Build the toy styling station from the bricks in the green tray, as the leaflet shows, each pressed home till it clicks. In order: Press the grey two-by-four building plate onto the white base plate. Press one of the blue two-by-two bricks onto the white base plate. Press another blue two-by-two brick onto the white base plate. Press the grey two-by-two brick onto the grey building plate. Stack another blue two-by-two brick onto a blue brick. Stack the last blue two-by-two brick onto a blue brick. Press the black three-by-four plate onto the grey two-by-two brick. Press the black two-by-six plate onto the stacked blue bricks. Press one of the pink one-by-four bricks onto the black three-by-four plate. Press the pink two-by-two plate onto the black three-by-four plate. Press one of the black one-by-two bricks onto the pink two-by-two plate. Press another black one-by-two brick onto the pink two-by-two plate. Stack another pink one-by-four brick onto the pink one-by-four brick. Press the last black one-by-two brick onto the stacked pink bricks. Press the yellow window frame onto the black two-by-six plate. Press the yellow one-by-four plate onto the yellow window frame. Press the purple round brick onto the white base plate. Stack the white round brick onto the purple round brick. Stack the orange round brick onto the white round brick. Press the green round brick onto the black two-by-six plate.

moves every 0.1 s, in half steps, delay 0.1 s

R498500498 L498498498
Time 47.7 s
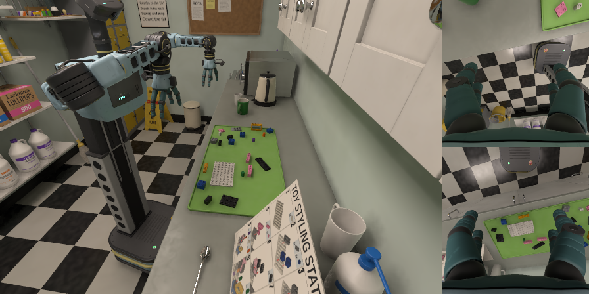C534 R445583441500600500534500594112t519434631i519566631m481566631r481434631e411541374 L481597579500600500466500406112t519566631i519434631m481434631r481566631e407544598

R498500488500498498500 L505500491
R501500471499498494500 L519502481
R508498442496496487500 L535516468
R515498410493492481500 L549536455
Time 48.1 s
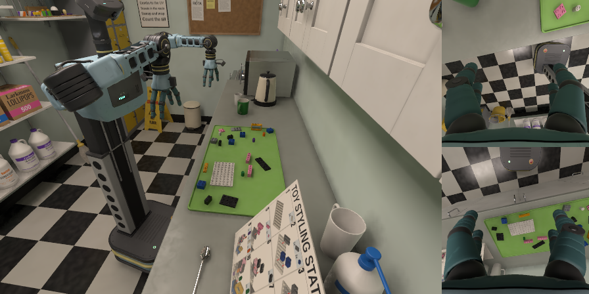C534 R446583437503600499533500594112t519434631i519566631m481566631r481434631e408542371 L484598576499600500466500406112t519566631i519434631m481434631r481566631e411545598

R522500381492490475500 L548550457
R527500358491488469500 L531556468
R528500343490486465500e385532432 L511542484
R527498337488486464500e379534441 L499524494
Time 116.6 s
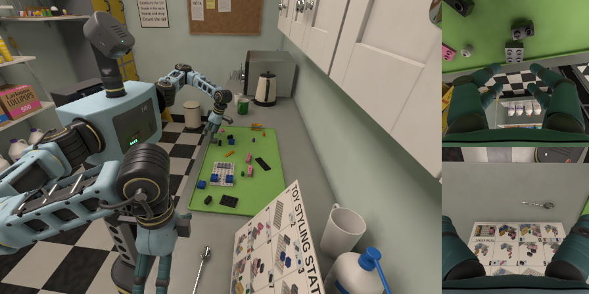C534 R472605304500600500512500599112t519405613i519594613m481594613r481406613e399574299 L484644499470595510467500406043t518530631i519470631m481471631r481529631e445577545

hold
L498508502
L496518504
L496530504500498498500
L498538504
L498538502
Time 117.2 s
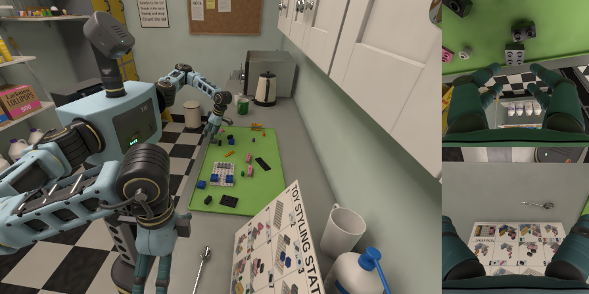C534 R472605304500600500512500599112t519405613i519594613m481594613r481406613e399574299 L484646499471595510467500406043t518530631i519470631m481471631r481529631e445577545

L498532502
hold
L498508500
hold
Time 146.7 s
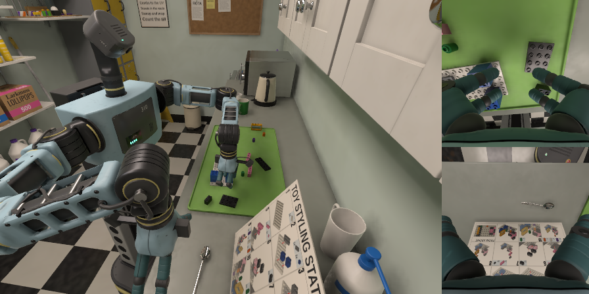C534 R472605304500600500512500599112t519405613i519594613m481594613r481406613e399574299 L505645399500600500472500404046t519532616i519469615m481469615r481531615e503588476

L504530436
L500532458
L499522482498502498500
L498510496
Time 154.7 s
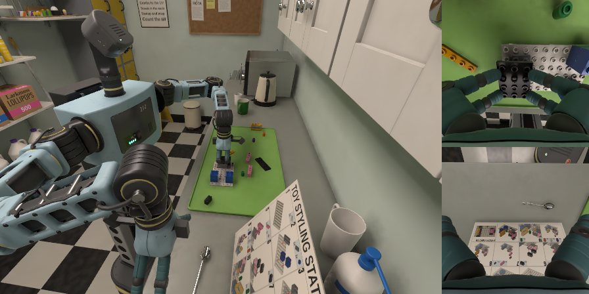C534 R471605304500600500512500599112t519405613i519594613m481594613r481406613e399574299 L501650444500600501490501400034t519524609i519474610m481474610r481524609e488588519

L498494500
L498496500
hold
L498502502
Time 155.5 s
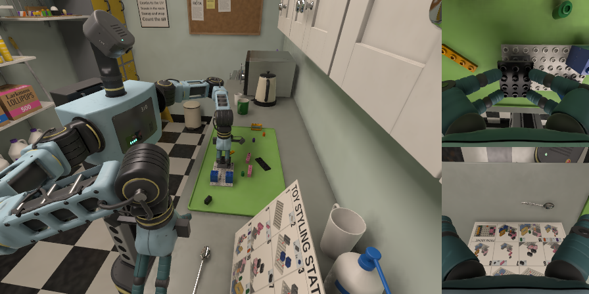C534 R472605304500600500512500599112t519405613i519594613m481594613r481406613e399574299 L501650444500600502490502400034t519525611i519475611m481475611r481525611e488588519

L498514502
L498518502502500500500
L498518502t500494497r500490495
Le504498494
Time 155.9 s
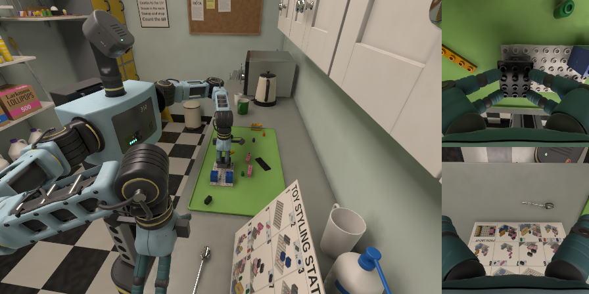C534 R472605304500600500512500599112t519405613i519594613m481594613r481406613e399574299 L501651444500600502490502401034t519525610i519475611m481475611r481524610e489588518

L498516504502500500500
hold
hold
hold
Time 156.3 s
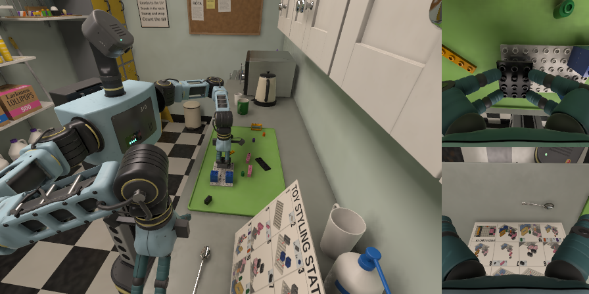C534 R472605304500600500512500599112t519405613i519594613m481594613r481406613e399574299 L501651444501600503490503401034t519524609i519474611m481474611r481524609e489588518

L498506504t500498500i500506498m500506498r500496499
L498496504t500500501i500501500m500501500r500500501
L498494504t500502500i500499501m500499501r500502500
L498494504t500503501i500496503m500496503r500503501
L498492504t500503501i500495504m500495504r500503501
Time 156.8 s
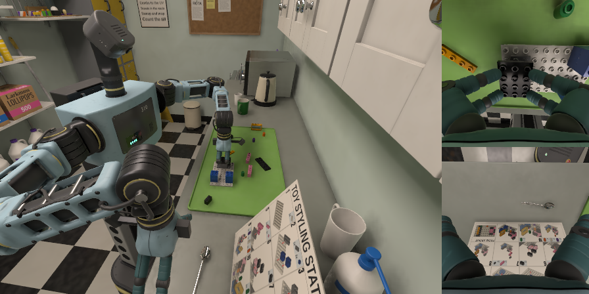C534 R472605304500600500512500599112t519405613i519594613m481594613r481406613e399574299 L501651444500600503490503401035t519525610i519474611m481474611r481525610e489588518

L500490502t500503502i500499501m500499501r500503502
L506478502500504500500t500502502i500501499m500501499r500502502
L520466501500514500500
L552466505500536500500
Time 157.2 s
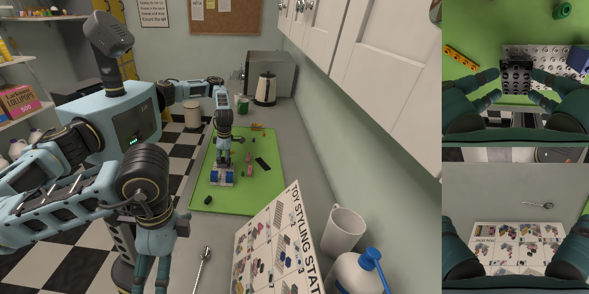C534 R472605304500600500512500599112t519405613i519594613m481594613r481406613e399574299 L502648445500600503489503401040t519528612i519472613m481472613r481527612e489587518

L586474509498558500500
L618488511498578500500
L636494512496588500500
L644500512498594500500
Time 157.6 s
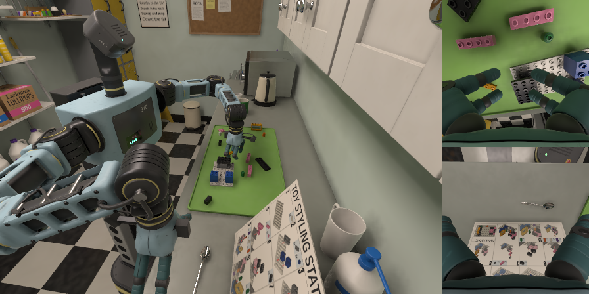C534 R472605304500600500512500599112t519405613i519594613m481594613r481406613e399574299 L519644446500600502450502413040t519528612i519473612m481473612r481528612e491585516

L642506512496594500500
L630516512498588500500
L610526510498574498500
L576534508498552498500
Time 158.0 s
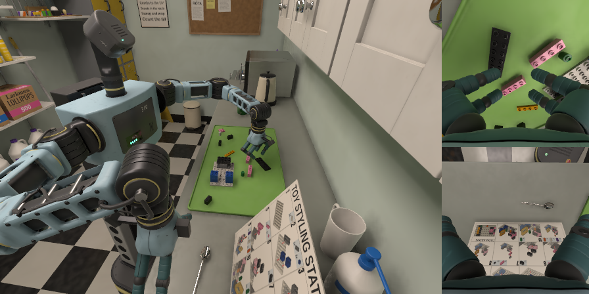C534 R472605304500600500512500599112t519405613i519594613m481594613r481406613e399574299 L540646447499600500417499445040t519528612i519473612m481473612r481528612e494586510

L544536507498532498500
L520526505
L506514502
hold
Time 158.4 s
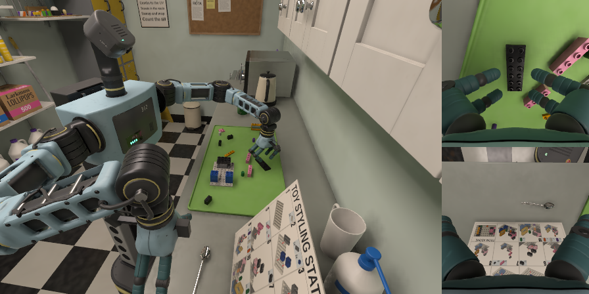C534 R472605304500600500512500599112t519405613i519594613m481594613r481406613e399574299 L548651448499600500408499461040t519528612i519473612m481473612r481528612e497588505

L498502502500500498500
L498500502
hold
L498504500t500498499i500502499m500502499r500498499
L496512500t500496499i500505498m500505498r500494498
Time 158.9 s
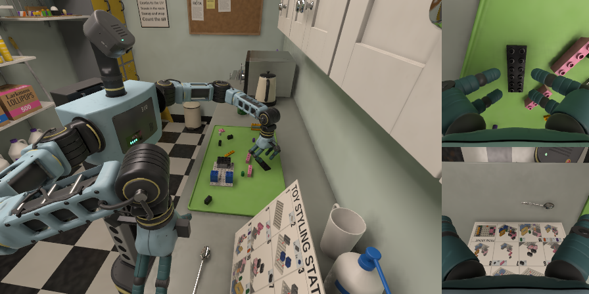C534 R472605304500600500512500599112t519405613i519594613m481594613r481406613e399574299 L548652448500600500408500462040t519528612i519473612m481473612r481528612e497588505

L494524502t500499499i500501499m500501499r500498499
L496534502t500497499i500504498m500504498r500496498
L496538502500500498500t500501500i500498500m500498500r500502500
L498536502t500501500
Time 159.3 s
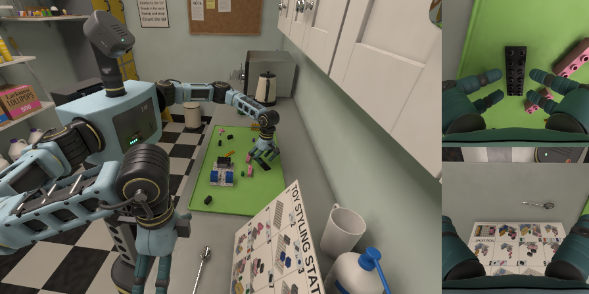C534 R472605304500600500512500599112t519405613i519594613m481594613r481406613e399574299 L548656448500600500408500462033t519525611i519476611m481476611r481524611e496590505

L498526502i500497501r500503501
hold
hold
hold
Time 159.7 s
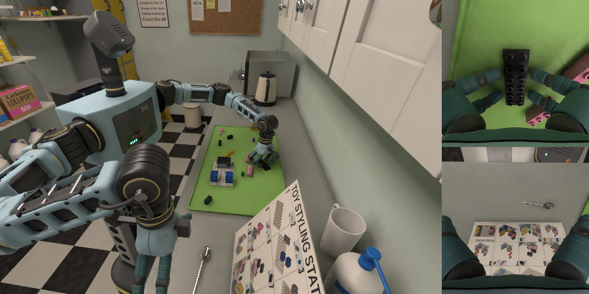C534 R472605304500600500512500599112t519405613i519594613m481594613r481406613e399574299 L548660448500600500408500462037t519526611i519473611m481474611r481526611e496591504

hold
Lt500501500
Lt500491498i500509498m500510498r500491498
Lt500490498r500490498
Li500509498
Lt500499499i500502499m500501499r500498499
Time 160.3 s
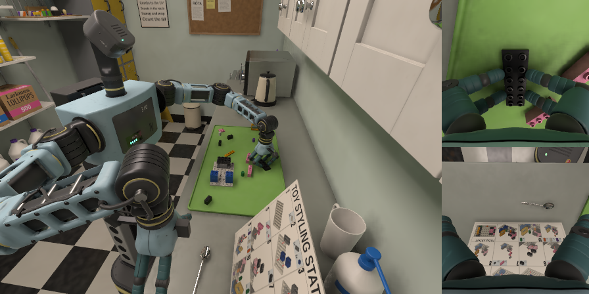C534 R472605304500600500512500599112t519405613i519594613m481594613r481406613e399574299 L548660448500600500408500462025t519520610i519479610m481480610r481521610e496591504

Lt500499498i500504497m500503497r500497497
Lt500498498i500504497m500504497r500496497
hold
Lt500497499i500504498m500504498r500496498
Li500505498m500505498r500496498
Lt500497499r500495498
Li500506497m500506497r500494497
Lt500496498
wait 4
L498492502
L496478500e502486500
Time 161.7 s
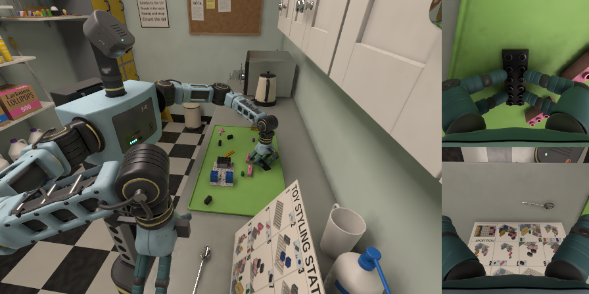C534 R472605304500600500512500599112t519405613i519594613m481594613r481406613e399574299 L548660448501600500408501461020t519518608i519482608m481482608r481518608e496591504

L486454493500492500500
L467430482500480500500
L438420464500462500500
L407424446500444502500
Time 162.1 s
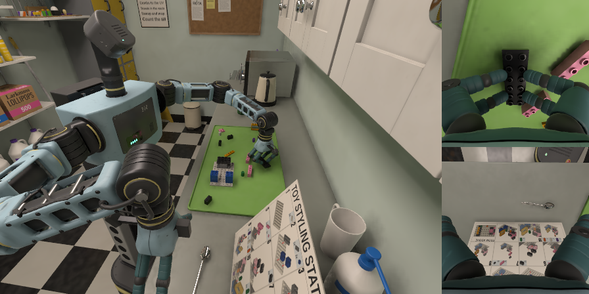C534 R472605304500600500512500599112t519405613i519594613m481594613r481406613e399574299 L546654447501600500409501458020t519518608i519482608m481482608r481518608e496588506

L384440431500428502500
L370458424500418502500
L364472420500414502500
L363482418500412502500
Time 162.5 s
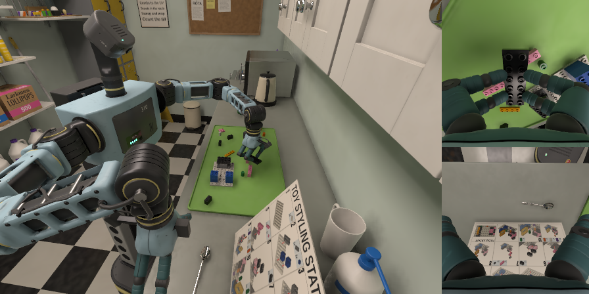C534 R472605304500600500512500599112t519405613i519594613m481594613r481406613e399574299 L526642435501600500436501424020t519518608i519482608m481482608r481518608e497585506

L366492420500416502500e521498447
L378502429500422502500e519506445
L403514444500440502500e517506451
L436528464498460502500e510514465
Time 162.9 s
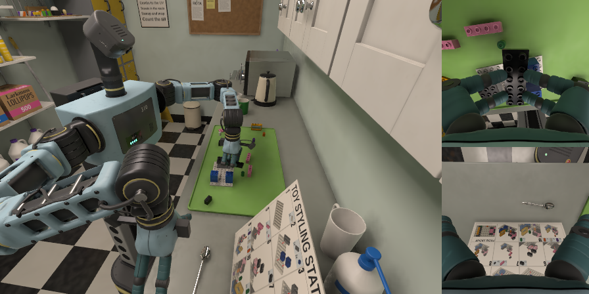C534 R472605304500600500512500599112t519405613i519594613m481594613r481406613e399573299 L505641422501600501478501402020t519518608i519482608m481482608r481518608e500586497

L467530482e505514480
Le500512492
hold
L498502502
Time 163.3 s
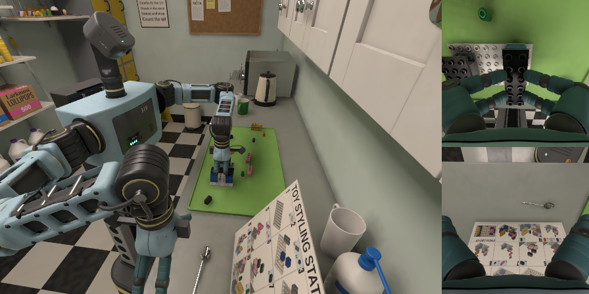C534 R472605304500600500512500599112t519405613i519594613m481594613r481406613e399574299 L499645418500600500490500400020t519518608i519482608m481482608r481518608e500588495

hold
hold
L498502502
L498506502
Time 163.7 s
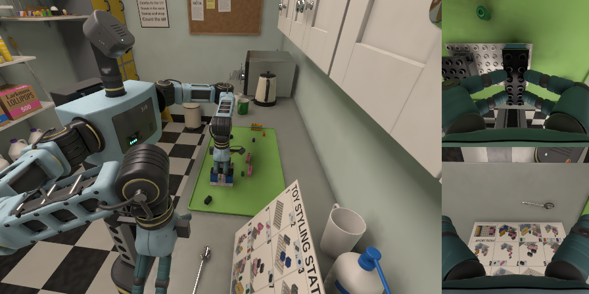C534 R472605304500600500512500599112t519405613i519594613m481594613r481406613e399574299 L499646418500600500490500400020t519518608i519482608m481482608r481518608e500588495

L498508504
L496508504
L496506504
L496506502
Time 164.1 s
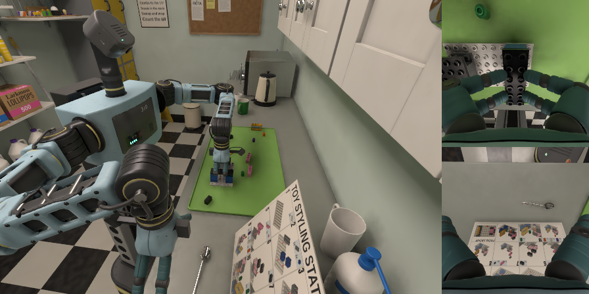C534 R472605304500600500512500599112t519405613i519594613m481594613r481406613e399574299 L498647419500600500490500400020t519518608i519482608m481482608r481518608e500588495

L498508502
L498510502
L498512504
L498516504
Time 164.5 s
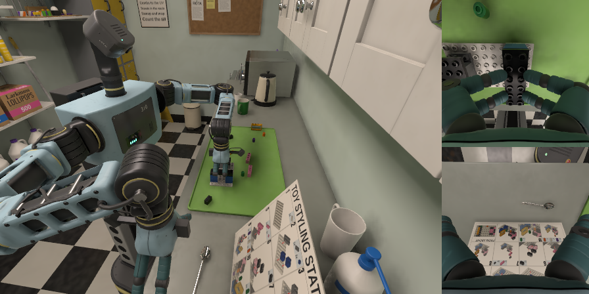C534 R472605304500600500512500599112t519405613i519594613m481594613r481406613e399574299 L498648419500600500490500400020t519518608i519482608m481482608r481518608e500589495

L498520504
L498524504
hold
hold
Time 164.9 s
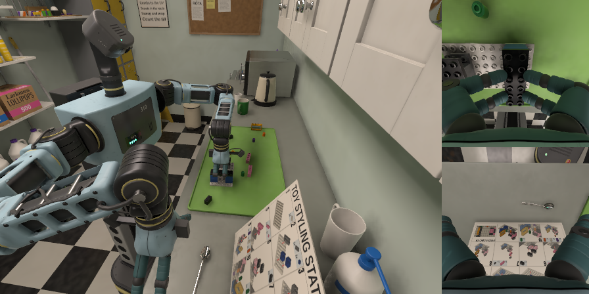C534 R472605304500600500512500599112t519405613i519594613m481594613r481406613e399574299 L498649418501600500490500400020t519518608i519482608m481482607r481518607e500589495

L498518504
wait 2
L500506504t500498499i500503499m500503499r500497499
L500498504t500500501i500500501m500500501r500500501
L500494504t500502500i500498500m500498500r500502500
L500492504t500505500i500496500m500496500r500504500
L498492504t500507501i500494501m500494501r500506501
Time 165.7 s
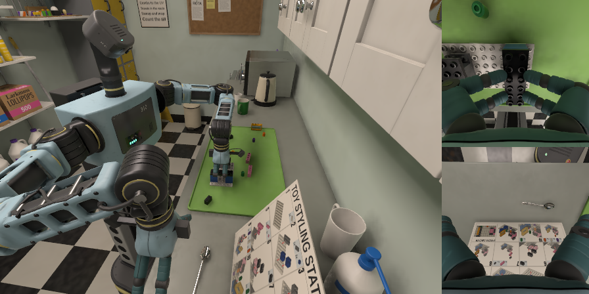C534 R472605304500600500512500599112t519405613i519594613m481594613r481406613e399574299 L499648419500600500490500400022t519519608i519481608m481481607r481519608e500589495

L496490504i500495502m500495502r500506502
L498478502t500503502i500496502m500496502
L498464502
L500452502t500501501
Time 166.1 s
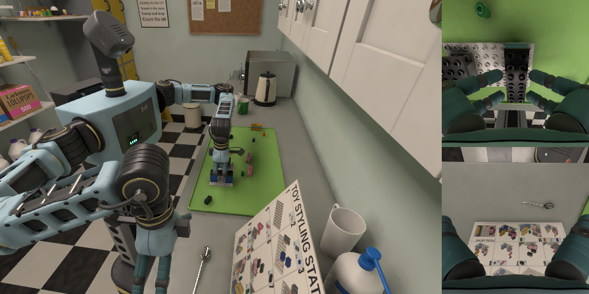C534 R472605304500600500512500599112t519405613i519594613m481594613r481406613e399574299 L498646419500600500490500400033t519525609i519476609m481476609r481525609e500588496

L498450502
L498464502
hold
hold
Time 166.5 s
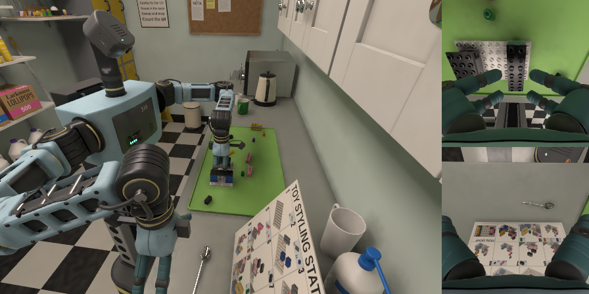C534 R472605304500600500512500599112t519405613i519594613m481594613r481406613e399574299 L498639419500600500490500400035t519525610i519475610m481475609r481525610e500586496

hold
hold
Lt500502503i500498503m500498503r500502503
Lt500510512i500489512m500489512r500511512
Lt500524519i500474520m500475520r500526520
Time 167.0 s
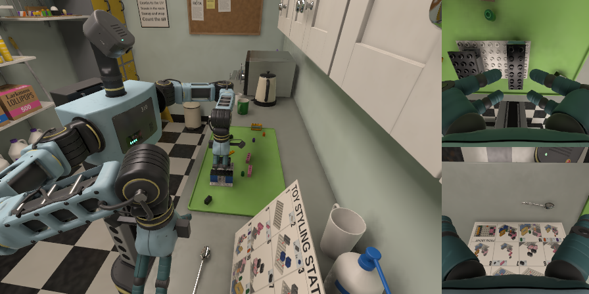C534 R472605304500600500512500599112t519405613i519594613m481594613r481406613e399574299 L498638419500600500490500400040t519528614i519472613m481472613r481528613e500585495

Lt500532518i500465519m500465519r500535519
Lt500530510i500470512m500470512r500530512
Li500483504m500483504r500517504
Lt500508500i500491500m500491500r500509500
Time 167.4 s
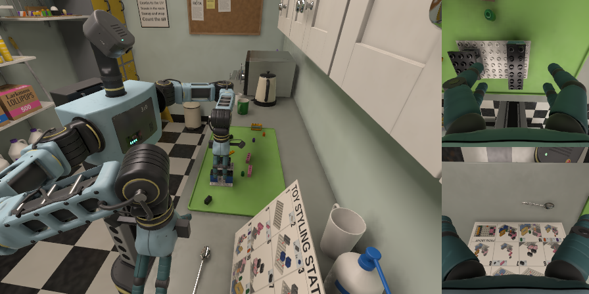C534 R472605304500600500512500599112t519405613i519594613m481594613r481406613e399574299 L498639419500600500490500400106t519561631i519440632m481440631r481560632e500585495

Li500496499
hold
L500498504500498500500t500488500i500511500m500512500r500489500
L504498506500494500500m500512500
L507498512500490500500t500489500i500511500m500511500r500489500
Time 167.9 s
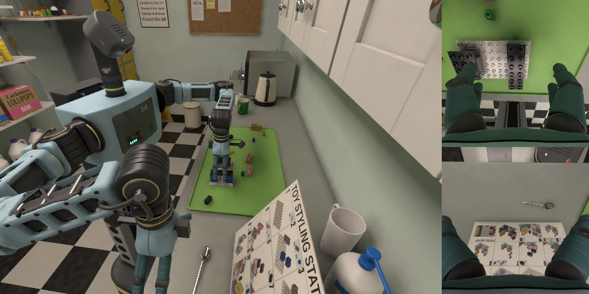C534 R472605304500600500512500599112t519405613i519594613m481594613r481406613e399574299 L498638419500600500491500400105t519560632i519439632m481439632r481561632e500585496

L513500519500484500500t500490499i500510499m500510499r500490499
L517500525500478500500t500489499i500510499m500511499r500490499
L522500529500472500500t500489500i500510500m500511500r500490500
L526500534500466500500t500488500i500511500m500512500r500489500
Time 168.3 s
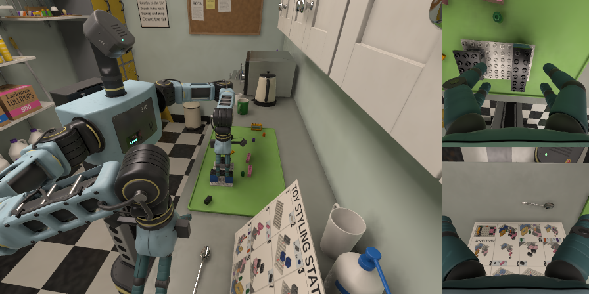C534 R472605304500600500512500599112t519405613i519594613m481594613r481406613e399574299 L500638421500600500499500400082t519548631i519450631m481451631r481550631e500585498

L532500540500460500500t500487500i500512500m500512500r500488500
L535498546500454500500t500488500i500511500m500512500r500489500
L539498550500450500500t500488500i500512500m500512500r500489500
L541498552500448500500t500488500i500512500m500512500r500488500
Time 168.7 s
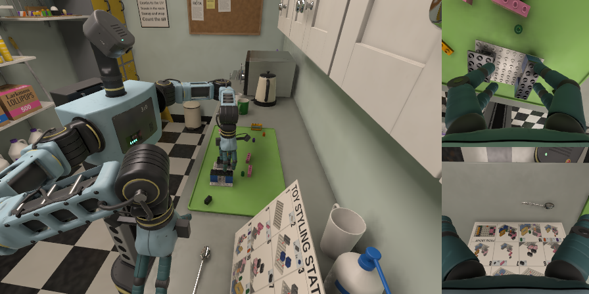C534 R472605304500600500512500599112t519405613i519594613m481594613r481406613e399574299 L506638428500600500524500403052t519532631i519464631m481466631r481536631e497585505

L541500552502446500500t500495500i500512500m500511500r500488500
L541500552502446498500t500495500i500505500m500505500r500494500
L541500551502448498500i500506500m500505500r500494500
L541500550500448498500t500497499i500504499m500503499r500496499
